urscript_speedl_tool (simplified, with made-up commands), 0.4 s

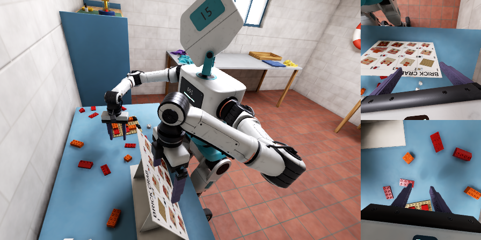R -274 693 743, 1 100 1, -100 1 -9, 60. L 10 463 327, 0 100 0, 47 0 -88, 128. Base. Camera 1533, 7 58 81, 99 -12 0

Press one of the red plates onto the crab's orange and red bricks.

right: speedl(in_tool([0.253, 0.059, 0.003, 0.00, -0.02, -1.06]), a=5)
right: rq_move(135)
left: speedl(in_tool([0.000, 0.000, 0.000, 0.00, 0.00, 0.00]), a=5)
left: rq_move(0)
set_base([0.000, 0.000, 0.000])
